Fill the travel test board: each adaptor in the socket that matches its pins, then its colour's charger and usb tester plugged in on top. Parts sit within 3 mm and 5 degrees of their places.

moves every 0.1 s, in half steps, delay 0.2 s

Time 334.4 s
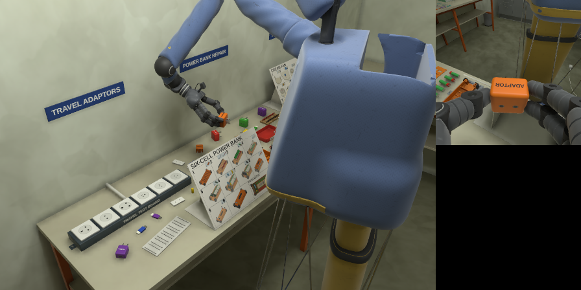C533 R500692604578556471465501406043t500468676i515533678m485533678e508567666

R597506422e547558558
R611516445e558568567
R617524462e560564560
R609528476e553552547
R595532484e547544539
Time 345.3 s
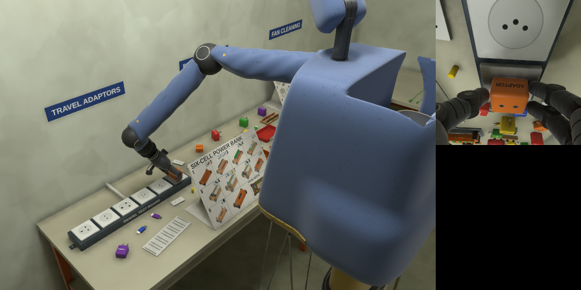C533 R443763606537584540428499569060t500458676i515541678m485541678e490621590

R499476495t500497500i500502500m500502500e494488494
R496456495
R504442516498500503500
R521440547495502509500m500501500e538438557
R540458582494504515500e562436585
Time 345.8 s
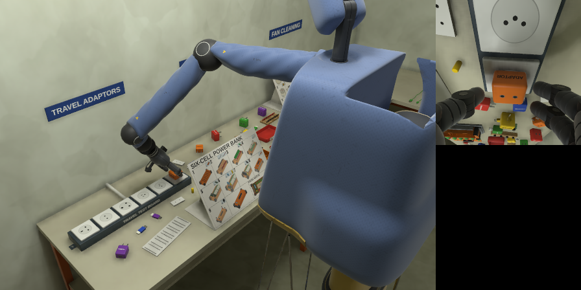C533 R443754608536585540428498569066t500455676i515544678m485543678e492614593

R551478602491506520500e583446604
R556492607487508522500
R555496604486508524500
R554496599485508526500e627486616
R551496595484508528500e631486605
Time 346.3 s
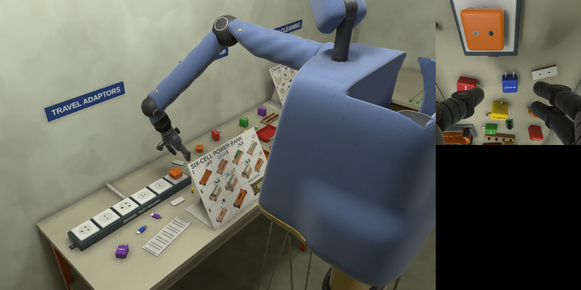C533 R454751632523592530432493573066t500455676i515544678m485543678e514600620

R549496594484510528500e636494596
R548498593481510528500e637508587
R551498595481510528500e643516581
R552498598481510528500e646520572
R553500603478510529500e646532563
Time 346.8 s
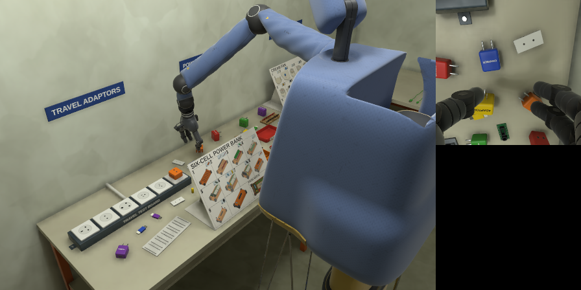C533 R467751659500599512442490581066t500455676i515544678m485543678e549597645

R556500607477510531500e644536552
R558500611476510530500e634542541
R559500613477510528500e624564533
R558500615478510526500e619596526
R560506616479510525500e595602516
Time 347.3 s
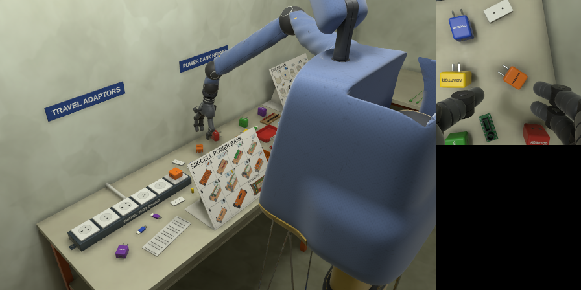C533 R479751686478597494450494587066t500455676i515544678m485543678e585606658

R557512608483508520500
R544514586488506516500
R526528547493504508500
R509530519498502503500
R501522503501500503500
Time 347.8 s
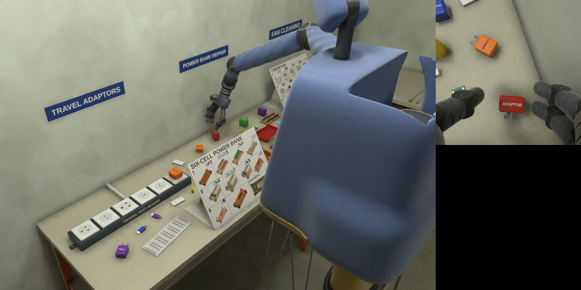C533 R491756711463591482456500590066t500455676i515544678m485543678e599623661

R503512499
hold
hold
hold
hold
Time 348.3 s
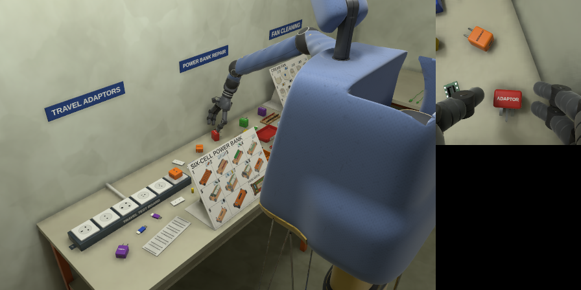C533 R492759712462591482456499590066t500455676i515544678m485543678e599626660

hold
hold
hold
R502516497
R504534498500502500500t500506499i500496500m500495499
R504542498t500503500i500497500m500498500
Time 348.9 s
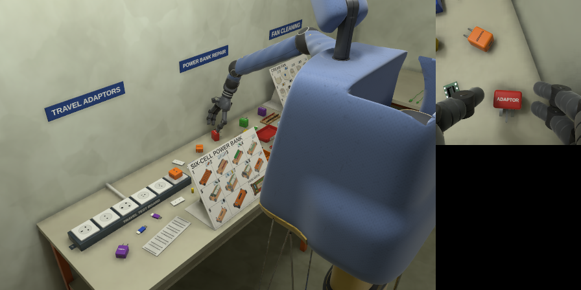C533 R492762712462591482457500590066t500455676i515544678m485543678e598627660

R503534499t500508499i500494500m500494499
R502532497t500499501i500499501m500500501e474528496
R500528496500500500500
R500520496
R502512497i500501500m500501500
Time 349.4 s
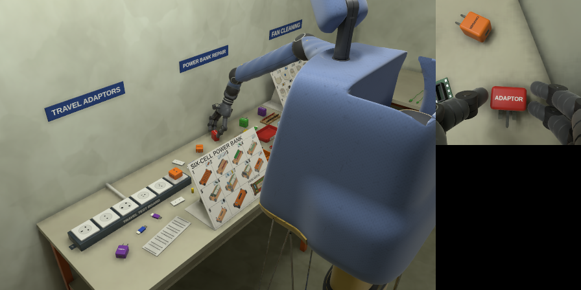C533 R492772712462591482457500590060t500458677i515540678m485540678e595633659

R502506497
R500502496
R499500497
hold
hold
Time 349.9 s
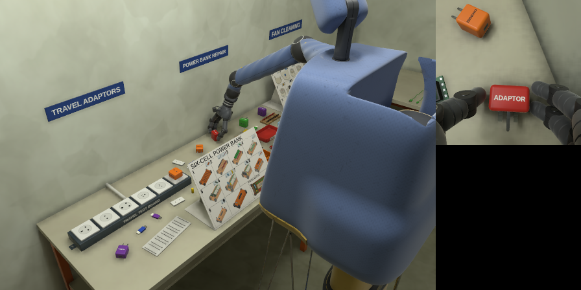C533 R492774712462591482457500590061t500458677i515541678m485541678e594635659

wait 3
Rt500504500i500495500m500496500
Rt500505500m500495500
Rt500505500i500495500m500495500
Rt500506500i500494500m500495500
Rt500506500i500494500m500495500
Rt500506500i500494500m500495500
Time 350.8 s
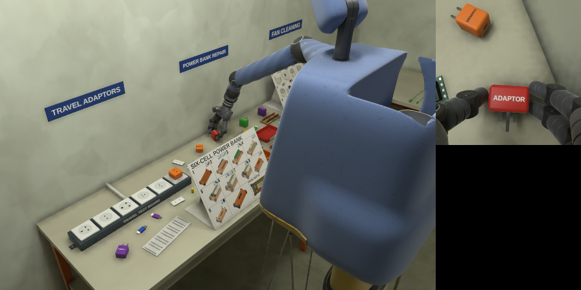C533 R492774712462591482457500590052t500462677i515537678m485537678e594635659

Rt500501500i500499500m500499500
Rt500516495i500488497m500489497
R500496496t500531488i500477492m500477493
Rt500541481i500468488m500468489
Rt500539482i500468488
Ri500467488m500468489
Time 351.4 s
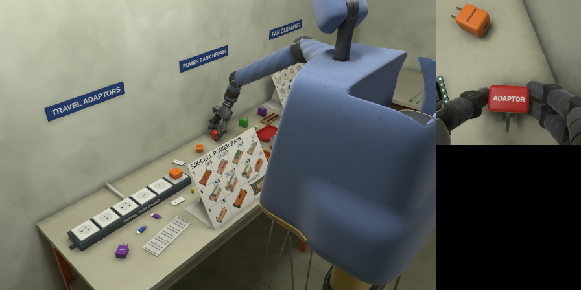C533 R492774712462591482457500590044t500467676i515533678m485533678e594635659

Rt500538483
hold
hold
R499474497
R497450494503496499500
R490428478510484499500
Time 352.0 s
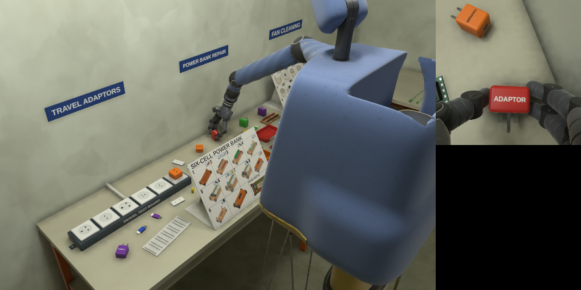C533 R492772712462591482457500590043t500468676i515533678m485533678e595634659

R480416458519468499500e500432507
R467410437526452499500e499430502
R458412422532440498500e487434502
R452426412534430497500e478448499
R450440408534426494500e461456496
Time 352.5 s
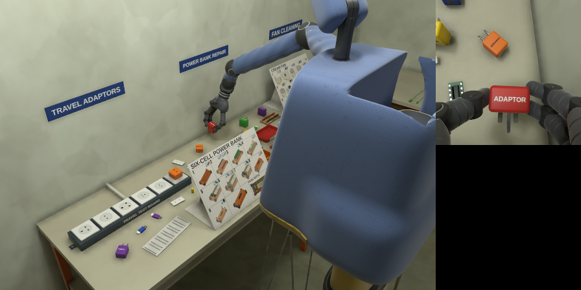C533 R485750698468594489427482566043t500468676i515533678m485533678e599617661

R447456404535422492500e442460492
R445466403534418490500e430466489
R446480401533416487500
R448486402530414485500e411480482
R448490402528414484500e402482477
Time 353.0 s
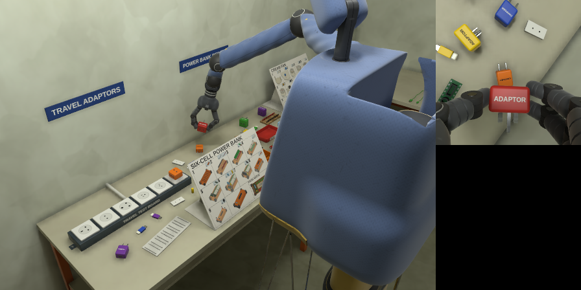C533 R473742676478598499402478501043t500468676i515533678m485533678e586605658

R448494402527412481500e396482472
R449496405524412479500e392492467
R447494404521412475500e385486458
R449496405520412474500e380486451
R446496406518412473500e379498445
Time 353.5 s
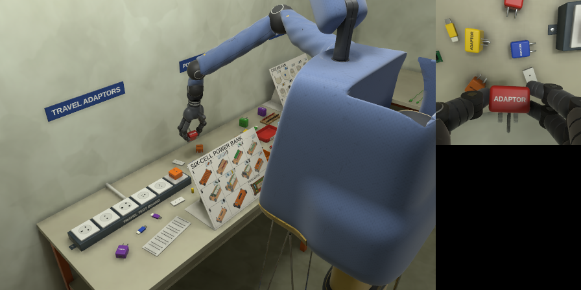C533 R460741652491599511432502427043t500468676i515533678m485533678e560599650

R447498404515412470500
R447498404512414468500
R446498401510416467500e377512421
R446502399507418465500
R449508401504422465500e383520406
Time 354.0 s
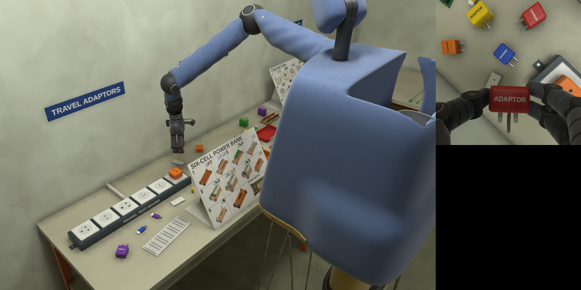C533 R447741627505597523508522403043t500468676i515533678m485533678e528597632

R445510400503426467500e383518395
R448520400501432466500e389528389
R445528400501436466500e393544382
R450540408499444469500e410560392
R459546420498454476500e426556401
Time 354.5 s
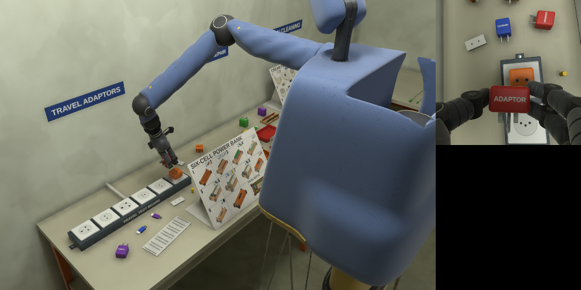C533 R433746601517593532571511430043t500468676i515533678m485533678e500602604

R475550448498470483500
R487548474500484493500
R500542493499494497500
R503526499
R503514499
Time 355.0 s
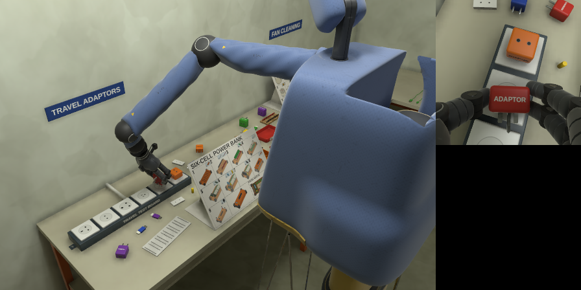C533 R427760590522591536587499450043t500468676i515533678m485533678e489614588

R501504498
R501500498
R501500498
hold
hold
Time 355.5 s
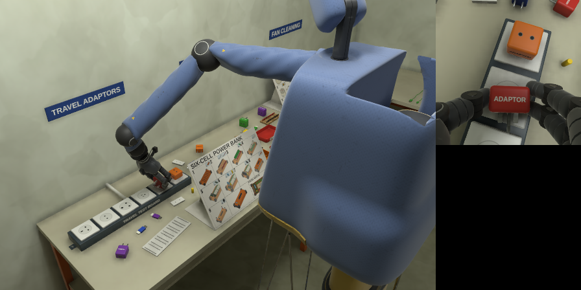C533 R427762590522591536587499450043t500468676i515533678m485533678e489616587

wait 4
R501500498
R501504498
R502506497
R501498498
hold
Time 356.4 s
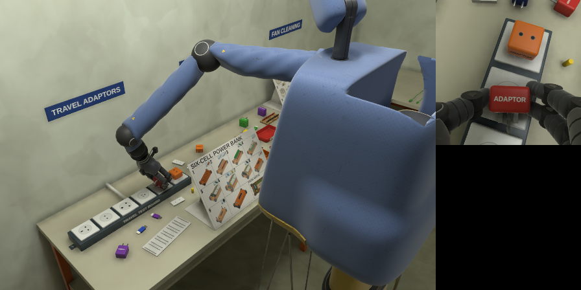C533 R427762590522591536587499450043t500468676i515533678m485533678e489617587

R501498498
Rt500537484m500467488
hold
hold
R502498497t500527491i500476493m500476493
Rt500508498i500493499m500493499
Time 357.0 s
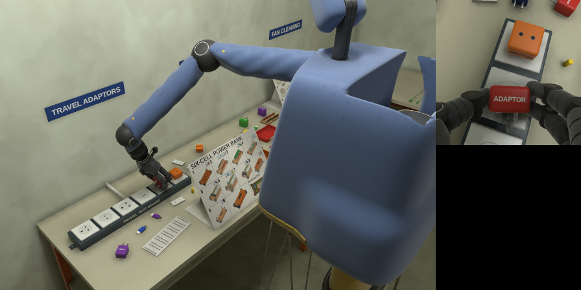C533 R427762590522591536587499450043t500468676i515533678m485533678e489617587

Rt500499500i500501500m500501500
Rt500498500i500502500m500502500
R501498498t500497500i500503500m500503500
Rt500496500i500504500m500504500
Rt500492500i500507500m500507500
Ri500506500m500505500
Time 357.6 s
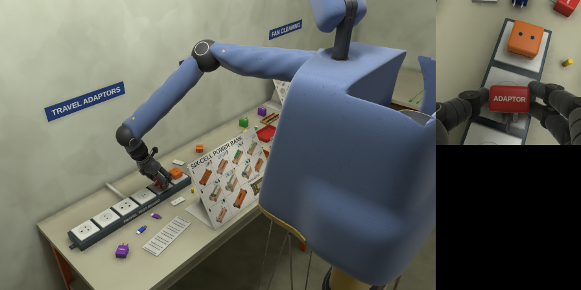C533 R427762590522591536587499450052t500463676i515537678m485537678e489617587

Ri500504500
Ri500501500
hold
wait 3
R499480495
R498462492
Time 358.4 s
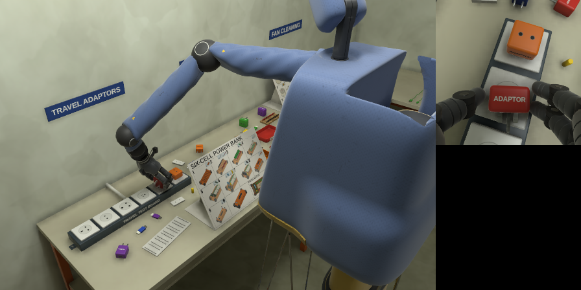C533 R427762590522591536587499450062t500457676i515542678m485541678e489616587

R494442490
R495430488
R495420488
R499418495
R499430497
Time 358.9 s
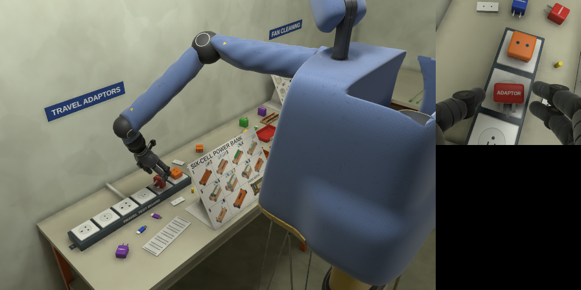C533 R426745588521591536587500450062t500457676i515542678m485541678e490606589

R501446498
R501468498
Re494494490
hold
hold
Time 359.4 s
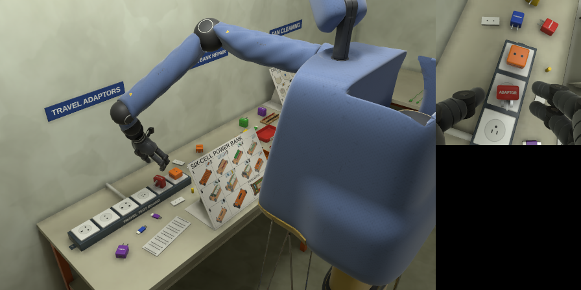C533 R426736588521591536587499450062t500457676i515542678m485541678e491597590

hold
B498506505
B495517513
B492529522
B488539530
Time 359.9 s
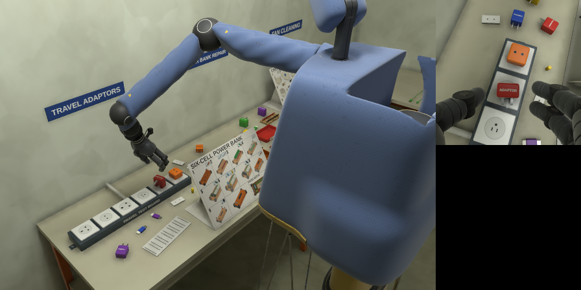C533 R423736583521591536587499451062t500457676i515542678m485541678e487597585

B485548537
B483555542
B481561547
B480562548
B480562548
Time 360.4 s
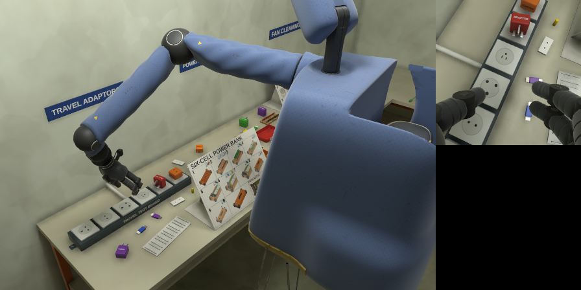C533 R397736534516591539593499464062t500457676i515542678m485541678e461597545

B481558546
B483554542
R503498502 B485547537
B489537529
B492526520
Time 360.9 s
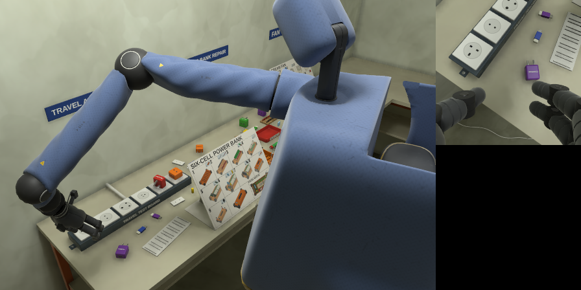C533 R375736471509591541598499480062t500457676i515542678m485541678e437597497

B496514510
hold
hold
hold
hold
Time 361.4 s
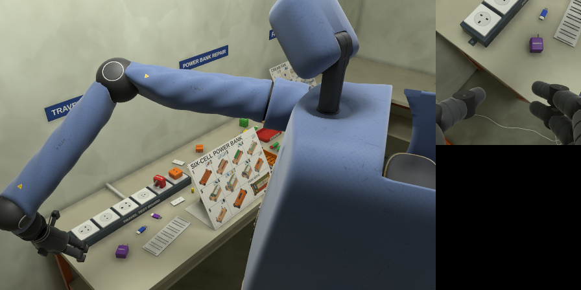C533 R373736462508591541598499483062t500457676i515542678m485541678e433597485

hold
hold
hold
hold
R503498502t500499501i500501500m500501500
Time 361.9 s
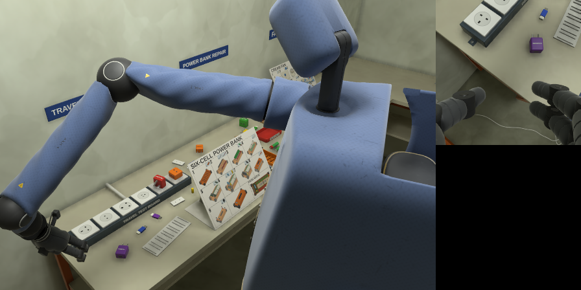C533 R372736461508591541599499483062t500457676i515542678m485541678e433597485

R510498518498506503500t500498501i500502500m500502500
R520498537495512509500
R529498561491522516500t500499500
R538498578488534521500e539490627
R541498584484542523500e549484633
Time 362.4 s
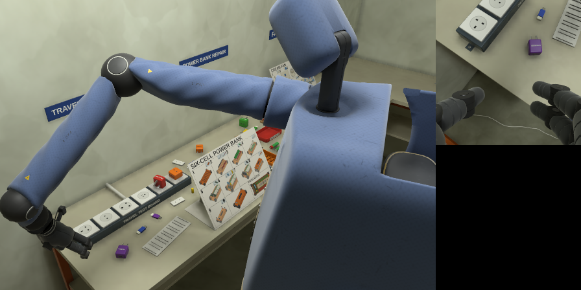C533 R377736471505593536595506471066t500455677i515543678m485543678e436596498

R540498579481546524500e559488637
R537500575480548526500
R536500572480550523500
R536500570476552521500
R533500570474554520500
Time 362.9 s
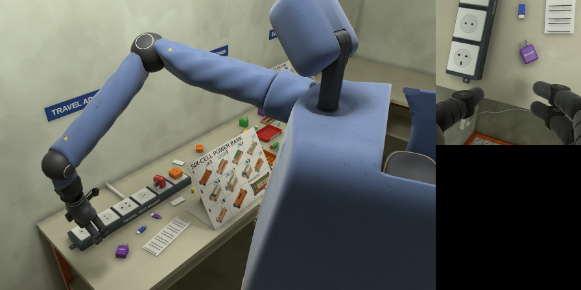C533 R385737490497598521575516436066t500455677i515543678m485543678e452593534

R535500571473556519500e604532631
R535500571469558517500e613538624
R534498569467560513500e620540616
R536500570466560510500
R535500571463564508500
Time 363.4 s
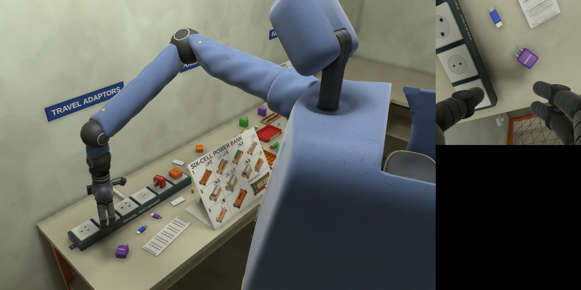C533 R394737511486599497524501403066t500455677i515543678m485543678e479601568

R537502575459566506500
R537502580454568503500e646560583
R540500582450570498500e645558569
R539500583447572495500e639556556
R540502586444572488500
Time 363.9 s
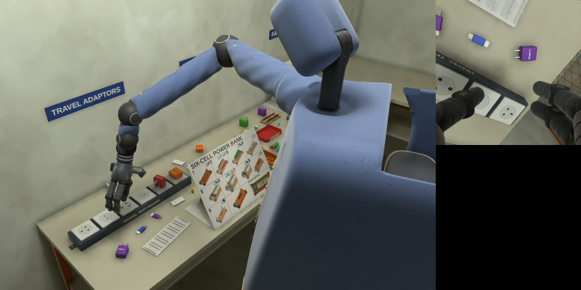C533 R402738529475593473470467410066t500455677i515543678m485543678e514615592

R541504589442568484500
R540502586441564482500
R542504590441562477500
R542504590439558474500e572540507
R542504590438552471500
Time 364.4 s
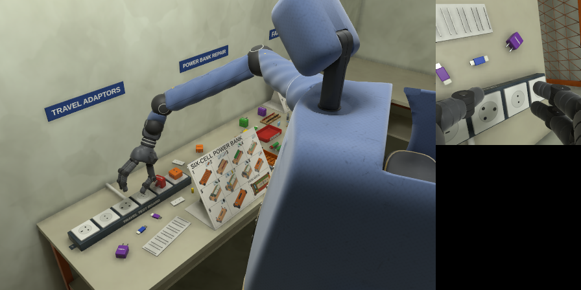C533 R412738553465577447423444470066t500455677i515543678m485543678e545629600

R543506593439548466500
R544508595440544465500
R547508602441540466500
R546510599448532467500
R541514584456524472500
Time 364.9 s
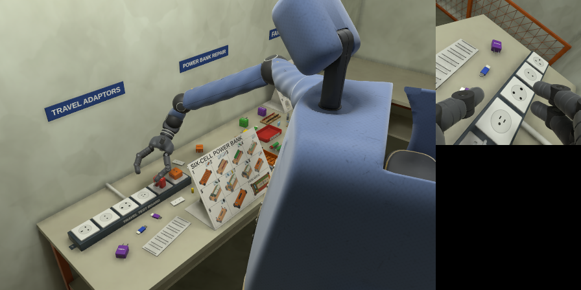C533 R424740582457552426410477536066t500455677i515543678m485543678e556639601

R532520565466516478500
R518528536480508486500
R506530510492504493500
R501520498
R502508497500500500500
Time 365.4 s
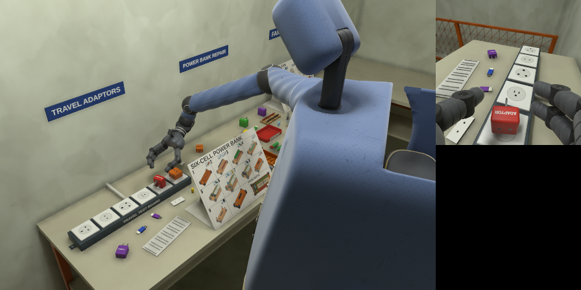C533 R430746594456542421413500549066t500455677i515543678m485543678e551647598

hold
hold
R500498496500500500500
hold
hold
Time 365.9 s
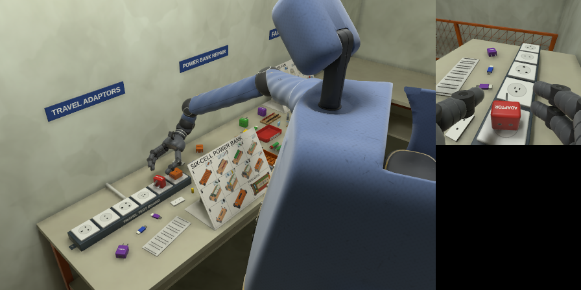C533 R430748594456542421413500549066t500455677i515543678m485543678e550648598

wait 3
R501496494
hold
R500496496
hold
R500496496
Rt500503500i500498500m500498500
R503510495t500504499i500497499m500497499
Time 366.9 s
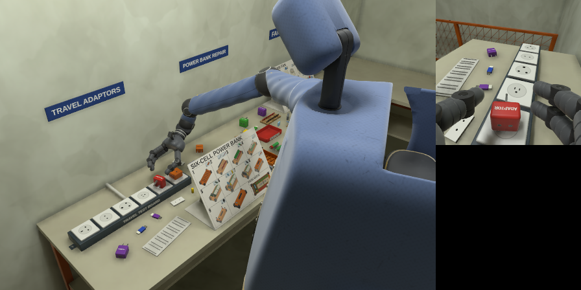C533 R429748594456542421413500549066t500455677i515543678m485543678e550648598

R503528495t500502500i500498500m500498500e476514493
R504540493t500506499i500495499m500496499
R503538495t500500501i500499500m500500501
R503534495502500501500t500499500
R501530494i500502500
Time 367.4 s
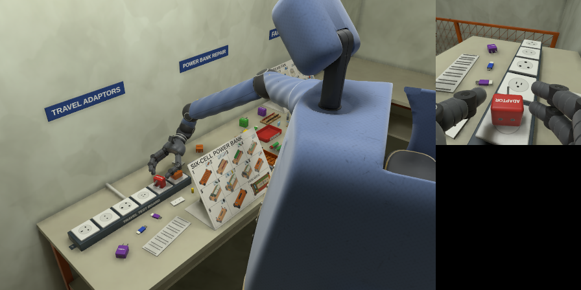C533 R430755594456542421413500549057t500460676i515539678m485540677e547651597

R502524497t500499500
R502516497
R502508497
hold
R500498496
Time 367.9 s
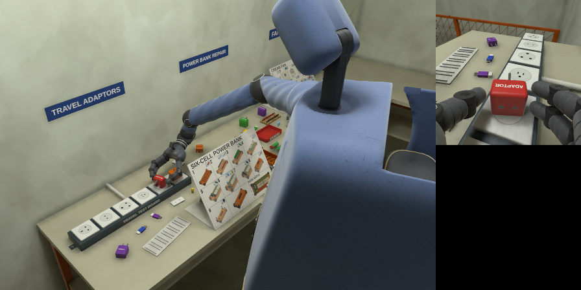C533 R430762594456542421412500548061t500458677i515541678m485541678e545655595

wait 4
Rt500505500i500496501m500495500
hold
Rt500505500i500495500m500494500
Rt500505500i500495500m500494500
Rt500505500i500494500m500494500
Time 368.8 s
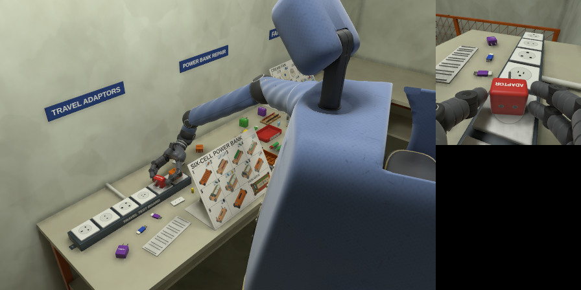C533 R430762593456542421413500548054t500462677i515538678m485538679e545655595

Rt500505500i500495500m500494500
Rt500500499i500495500m500499500
Rt500512496i500491497m500490497
Rt500528490i500480494m500479493
Rt500541482i500471489m500469488
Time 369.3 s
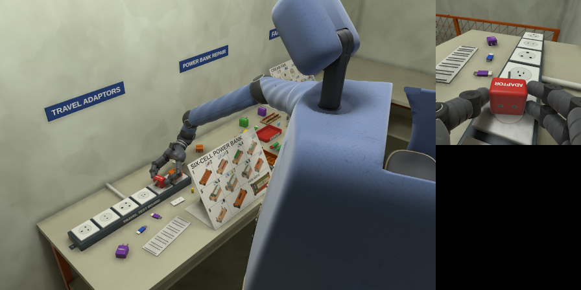C533 R430762593456542421413500548047t500464676i515533678m485533679e545655595

Ri500471490m500469489
Ri500470490m500468489
Ri500470489
hold
hold
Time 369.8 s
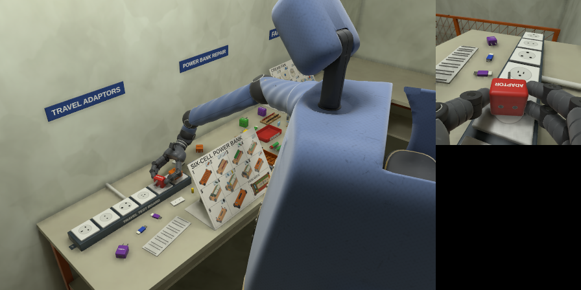C533 R430762593456542421413500548043t500467675i515532678m485532678e545655595

R502474497
R499452495501500498500
R483432478508500491500
R461428456516498484500
R435444429527498474500
R417468412535500467500e436450499
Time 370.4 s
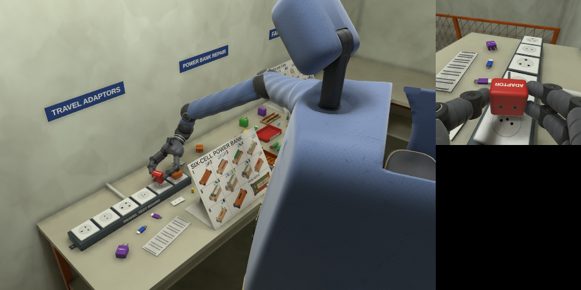C533 R424749588460552425413503548043t500467675i515532678m485532678e548647598

R405482400543502463500e406450491
R407488401547504460500e382454480
R416490409547504460500e364458467
R423492418545504464500e353470454
R429492424543504467500e353478442
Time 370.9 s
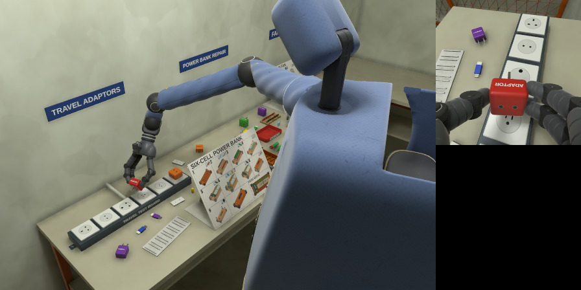C533 R404747566479584449416511553043t500467675i515532678m485532678e525634595

R436494428541504470500e354478433
R442496433540504472500e355478422
R446496438536504475500e361480414
R445496440532504477500e362484403
R449500440531504479500e369488395
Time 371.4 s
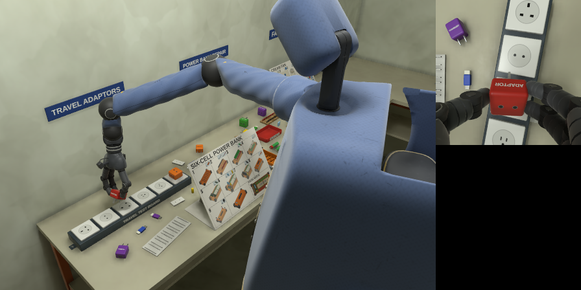C533 R388747550501598482422511561043t500467675i515532678m485532678e490627577

R450500443532504481500
R455500446529504482500
R458500450525502485500
R459502451521502487500
R461502452521502487500e412510374
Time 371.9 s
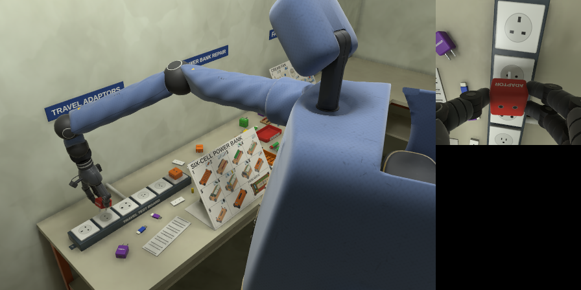C533 R375747536516598508425507566043t500467675i515532678m485532678e461625550

R462504454520504489500e412500365
R464504455519502491500e420502363
R464506458517502491500e431510357
R467508457516502493500e438522352
R468512463515500495500e448538359
